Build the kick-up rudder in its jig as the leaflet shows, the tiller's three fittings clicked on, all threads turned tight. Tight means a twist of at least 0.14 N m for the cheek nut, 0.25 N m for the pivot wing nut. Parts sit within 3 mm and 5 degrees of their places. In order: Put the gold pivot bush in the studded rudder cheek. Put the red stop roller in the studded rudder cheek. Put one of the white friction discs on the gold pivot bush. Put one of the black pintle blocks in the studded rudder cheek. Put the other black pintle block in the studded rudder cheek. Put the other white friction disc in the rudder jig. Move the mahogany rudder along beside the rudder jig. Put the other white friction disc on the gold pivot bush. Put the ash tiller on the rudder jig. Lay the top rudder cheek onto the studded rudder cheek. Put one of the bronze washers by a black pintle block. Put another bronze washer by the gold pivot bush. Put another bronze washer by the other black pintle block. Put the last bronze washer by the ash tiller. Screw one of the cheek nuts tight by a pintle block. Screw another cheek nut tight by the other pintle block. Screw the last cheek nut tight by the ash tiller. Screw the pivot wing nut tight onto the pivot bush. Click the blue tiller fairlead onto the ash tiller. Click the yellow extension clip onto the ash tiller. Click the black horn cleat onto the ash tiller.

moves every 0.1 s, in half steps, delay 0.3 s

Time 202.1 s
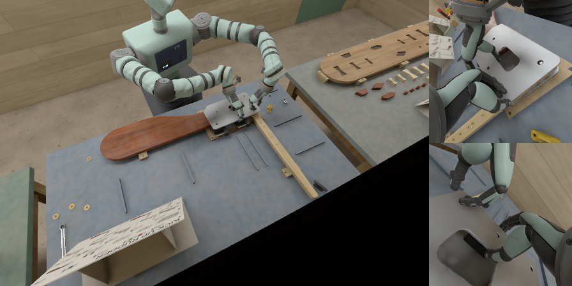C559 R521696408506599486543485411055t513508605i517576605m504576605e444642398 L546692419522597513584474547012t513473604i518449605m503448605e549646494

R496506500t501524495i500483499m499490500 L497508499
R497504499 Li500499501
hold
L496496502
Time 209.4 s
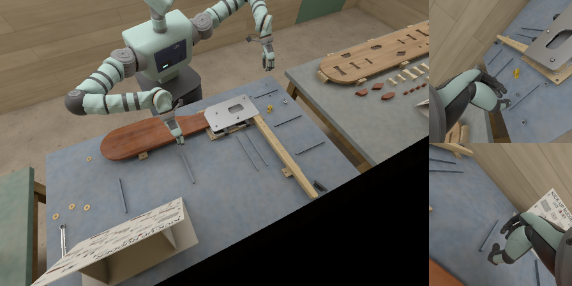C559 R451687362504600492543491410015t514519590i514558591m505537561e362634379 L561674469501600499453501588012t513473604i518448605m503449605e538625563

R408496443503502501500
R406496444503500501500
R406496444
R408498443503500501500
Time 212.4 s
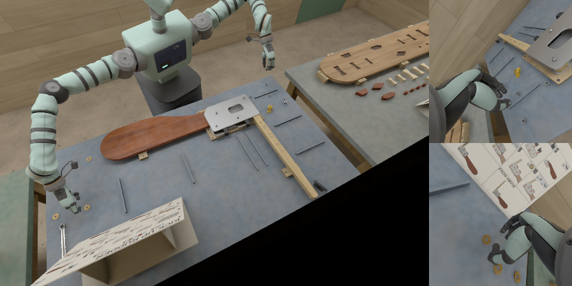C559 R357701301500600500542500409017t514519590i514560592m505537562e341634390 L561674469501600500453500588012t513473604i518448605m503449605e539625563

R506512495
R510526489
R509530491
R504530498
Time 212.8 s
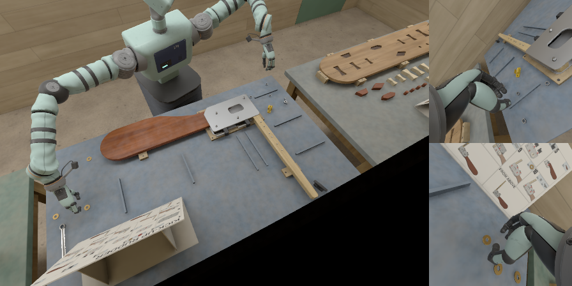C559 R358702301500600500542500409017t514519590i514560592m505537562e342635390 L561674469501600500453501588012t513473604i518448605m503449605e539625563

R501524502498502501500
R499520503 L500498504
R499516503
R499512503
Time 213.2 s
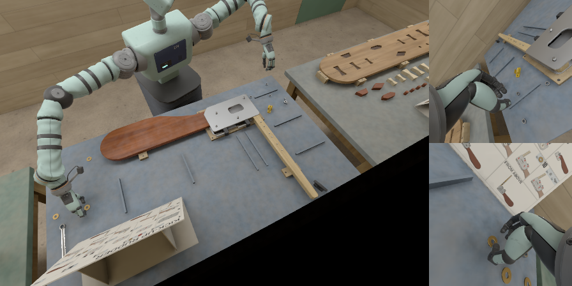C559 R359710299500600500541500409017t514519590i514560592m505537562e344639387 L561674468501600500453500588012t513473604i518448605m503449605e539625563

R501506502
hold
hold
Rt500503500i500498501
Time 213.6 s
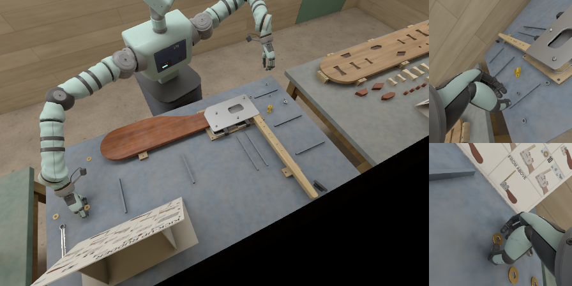C559 R359712299500600499541499409017t514519590i514560591m505537562e344640387 L561674469500600500453501588012t513473604i518448605m503449605e538625563

Rt500505500i500496501
hold
Ri500496500
R499500503i501496500
Rt501501500i501496500
Ri500500501
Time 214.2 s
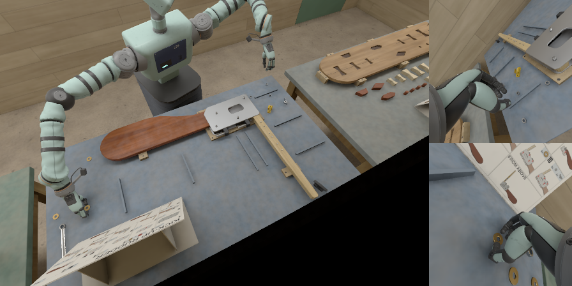C559 R359712299500600499541499409011t514523590i514557591m505537562e344641387 L561674469500600500453500588012t513473604i518448605m503449605e539625563

Rt500500499i500499500
Rt500502499i500498499m500500498
Rm500500497e497510499
Rt500503499i500497499
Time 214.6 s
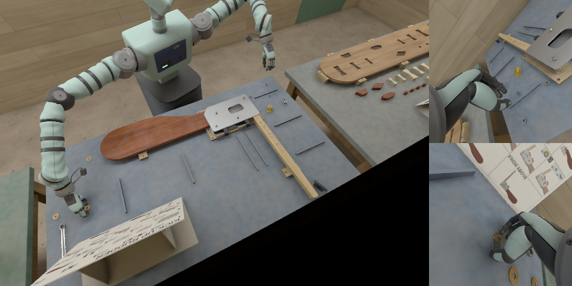C559 R359712299500600500541500409010t514524590i515555591m505537562e344641387 L561674469500600500453500588012t513473604i518448605m503449605e538625563

R499498503m500500497
Rm500500497
R499494503
R499490503
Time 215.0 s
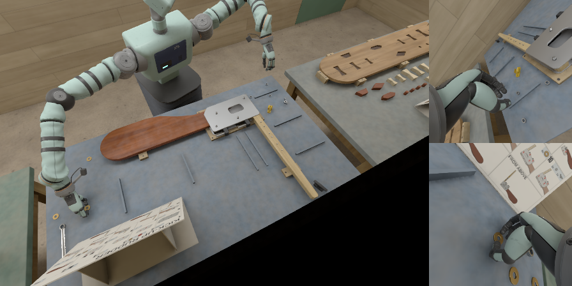C559 R359713299500600500541500409009t514524590i515555590m505537559e344641387 L561674469501600500453500588012t513473604i518448605m503449605e538625563

R499484503t501503499i501496499m500500499
R499478503
R501476502t501505499i501494499m500500498
R501474502t500506498i501494498m500500498
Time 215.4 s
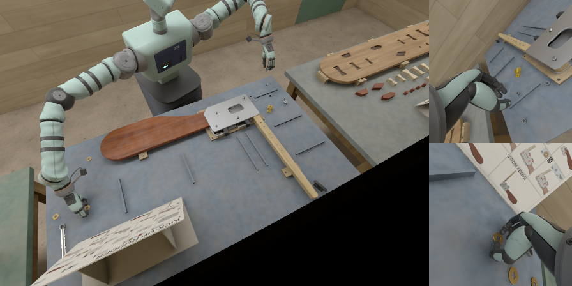C559 R359712299500600500541500409009t514524590i515555591m505537557e343640388 L561674469501600500453500588012t513473604i518448605m503449605e538625563

R499460503
R502444504t500507497i501494497m500501498
R511428510500498500500
R524420520502496499500
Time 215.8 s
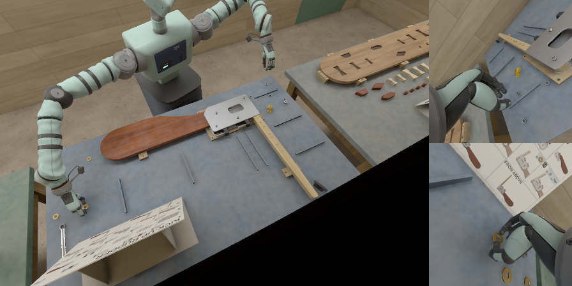C559 R359705299500600500541500409009t515524591i515554591m505537555e342638389 L561674469501600500453500588012t513473604i518448605m503449605e538625563

R550434537501496497500
R572456551501496497500
R584476559503494497500
R587488561503494497500
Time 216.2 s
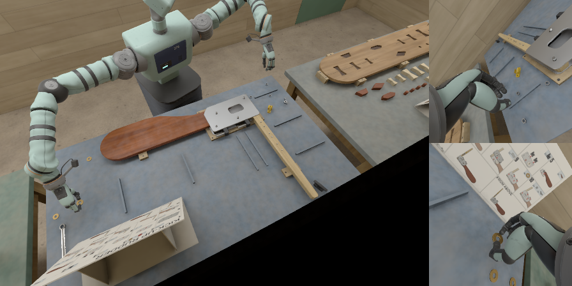C559 R363692302500600500543500410010t514524591i515554591m505538553e339631394 L561674469501600500453500588012t513473604i518448605m503449605e538625563

R587494561503494497500
R588498563503494497500
R588498563503496497500
R588498563503496497500
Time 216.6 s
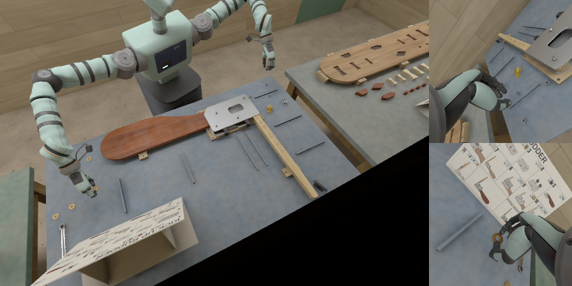C559 R381687315502600501546500411010t514524591i515554591m505538553e335627398 L561674469501600500453500588012t513473604i518448605m503449605e538625563

R587498561501494497500
R587498561501494497500
R587498561503494497500
R587498561503494497500
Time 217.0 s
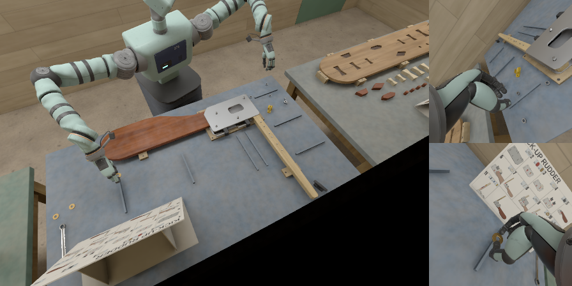C559 R403688330503600502550500413010t514524591i515554591m505538553e336627398 L561674469501600500453500588012t513473604i518448605m503449605e538625563

R585498562503496497500
R585498562503496497500
R587496561503494497500
R585496560501494497500
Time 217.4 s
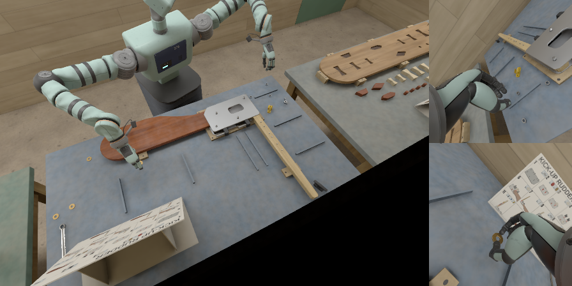C559 R420688342505600503553500415010t514524591i515554591m505538553e341629392 L561674469501600500453500588012t513473604i518448605m503449605e538625563

R585498560501496497500
R585498562503496497500e569520458
R585496562503494497500
R585496560501494497500
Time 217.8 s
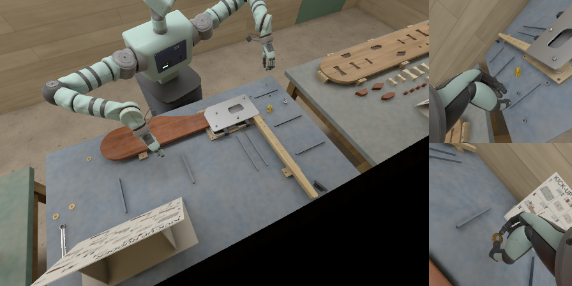C559 R439688355506600504555500417010t514524591i515554591m505538553e352635383 L561674469501600500453500588012t513473604i518448605m503449605e538625563

R585498560501494497500
R585498560501494497500
R585498560501496497500
R585498560501496497500
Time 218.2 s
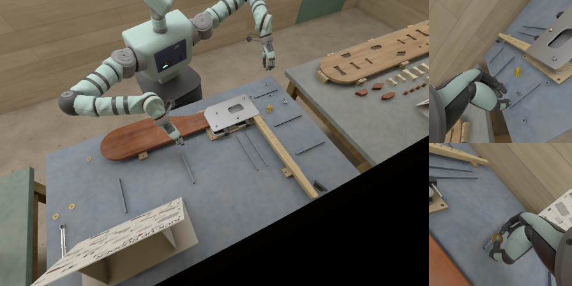C559 R459688369508600506558500419010t514524590i515554591m505538553e369639375 L561674469500600500453500588012t513473604i518448605m503449605e538625563

R585500560502496495500
R579504558502496495500
R564518548501496497500
R546530534501496497500
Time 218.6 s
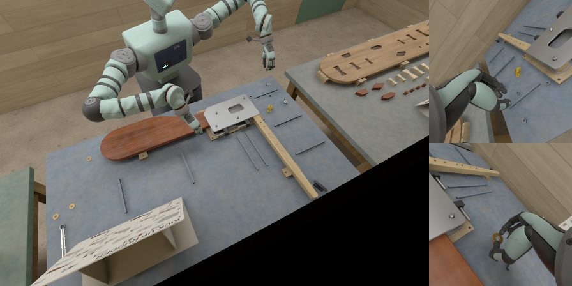C559 R481688384510599508561500421010t514524591i515554591m505538553e391642373 L562674469500600500453500588012t513473604i518448605m503449605e538625563

R524532518
R505528506
R499516503499498498500
hold
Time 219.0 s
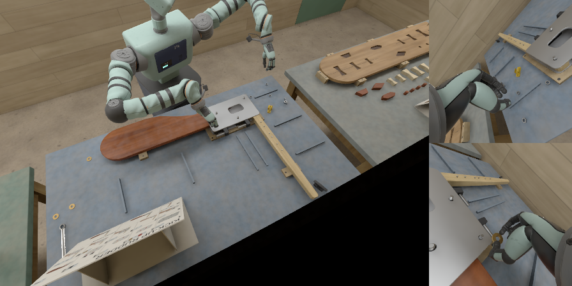C559 R492694392510599509563500423010t514524591i515554591m505538553e404647374 L562674469500600500453500588012t513473604i518448605m503449605e538625563

R496500500
hold
hold
R498496501
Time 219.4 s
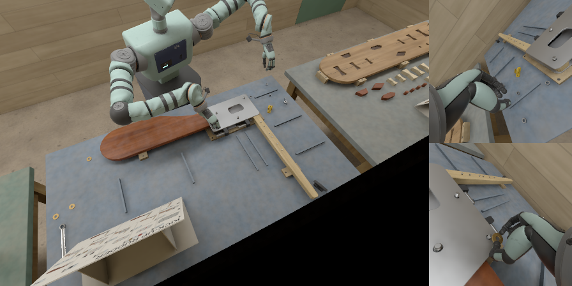C559 R492697392511599509564500423010t514524591i515554591m505538553e404649374 L561674469500600500453501588012t513473604i518448605m503449605e538625563

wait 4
R495496498
hold
R496498500
hold
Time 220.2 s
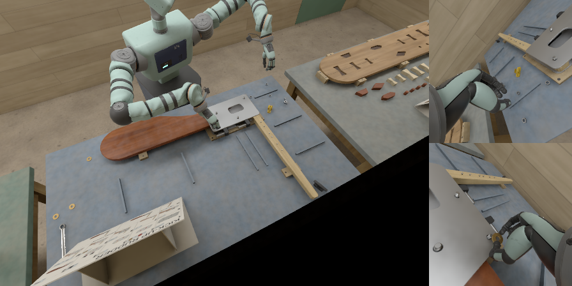C559 R492697392511599508564500423010t514524591i515554591m505538553e404649374 L562674469500600500453500588012t513473604i518448605m503449605e538625563

hold
hold
R502498504
R507498506
R510498507
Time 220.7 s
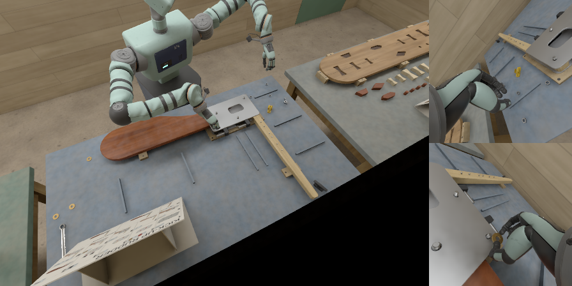C559 R492697392511599508564500423010t514524591i515554591m505538553e404649374 L562674469500600500453500588012t513473604i518448605m503449605e538625563

R508498507
R505496506
R504498505
R501502502
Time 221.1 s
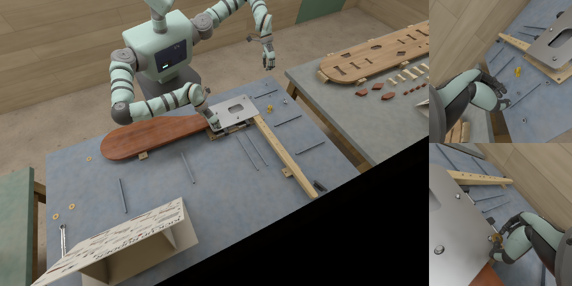C559 R494697393511599509564500423010t514524591i515554591m505538553e406649375 L562674469500600500453500588012t513473604i518448605m503449605e538625563

R498506501
R496508502
R496508502
R497512499
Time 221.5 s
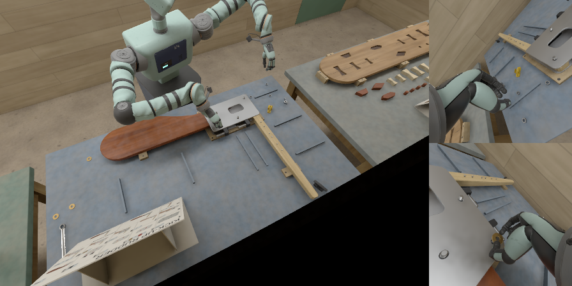C559 R495698394511599508564500423010t514524591i515554591m505538553e408650375 L562674469500600500453500588012t513473604i518448605m503449605e538625563

R497514499
R498510501
hold
R497500499
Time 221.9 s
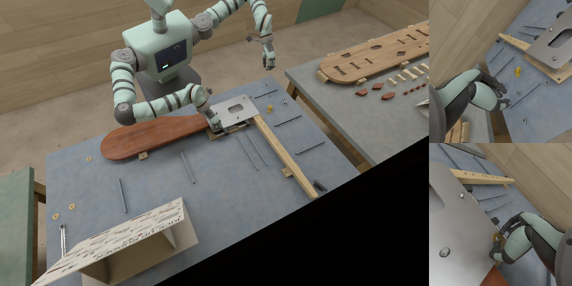C559 R495701394511599508564499423010t515524591i515554591m505538553e408652375 L562674469500600500453501588012t513473604i518448605m503449605e538625563

hold
Rt500505499i500495498
Rt500502500i500498500
Rt500499500i500501500
Ri500502500
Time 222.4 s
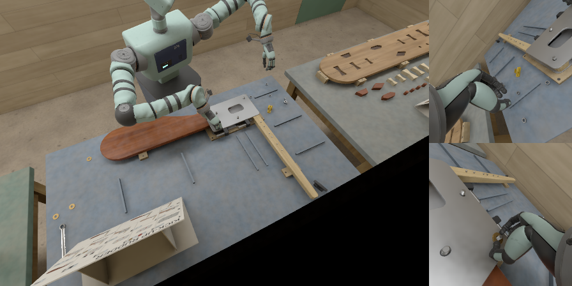C559 R495701394511599508564499423010t515524590i515554591m505538553e408652375 L562674469500600500453501588012t513473604i518448605m503449605e538625563

Rt500497500i500503500
Rt499497500i500503500
Rt499496500i500503500
Rt499496501
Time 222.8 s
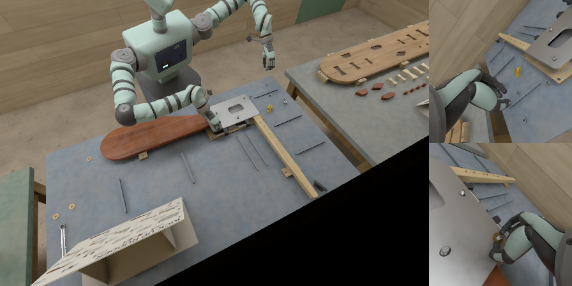C559 R495702394511599508564500423011t515523590i515555591m505538553e408652375 L562674469500600500453500588012t513473604i518448605m503449605e538625563

R496496502i500502500
R496488502t500497501i500502500
R498478501i500501500e503480501
R498466501t500501500m500499503e503474501
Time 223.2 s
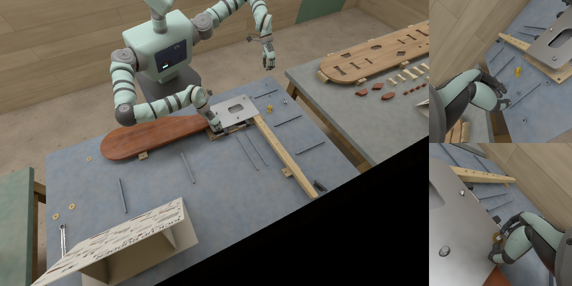C559 R495702394511599509564500423016t514519590i515558591m505538553e408652375 L562674469500600500453501588012t513473604i518448605m503449605e538625563

R498458501m500499506
R496456502i499500501m500499506
R496456500m500500505
R497470499i499500500m500500504
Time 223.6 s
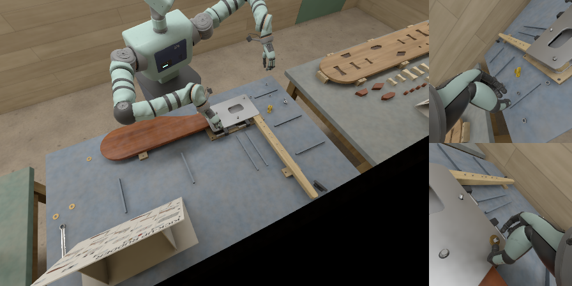C559 R495695394511599509564500423017t514518591i515559591m505537556e408647375 L562674469500600500453501588012t513473604i518448605m503449605e538625563

hold
hold
hold
hold
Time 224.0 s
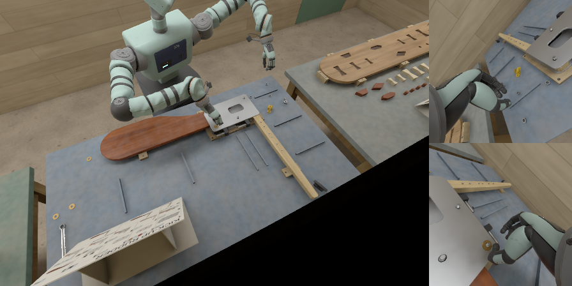C559 R495689394511599508564500423016t514519591i514559591m505537562e407643375 L562674469500600500453501588012t513473604i518448605m503449605e538625563

R496496502 B497497500
B488488500
B478477501
B471469501
B469468501
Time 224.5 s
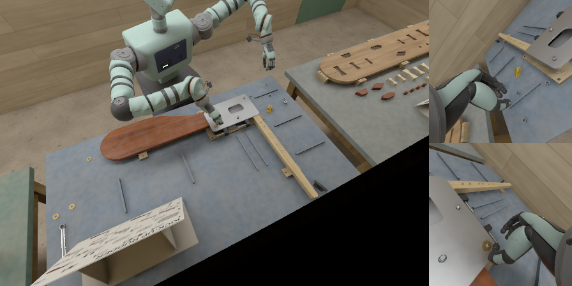C559 R494690394510599509564500423016t514519591i514559591m505537562e404643375 L561675469500600500453500588012t513473604i518448605m503449605e535625563

B473473501
B483482500
hold
hold
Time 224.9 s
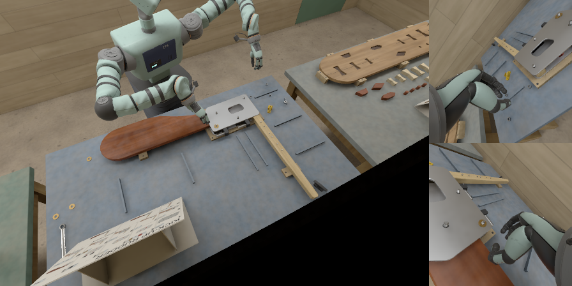C559 R474689396512599508564499423016t514519591i514559591m505537562e386643377 L540673471501600500453501588012t513473604i518448605m503449605e517624565

hold
hold
hold
hold
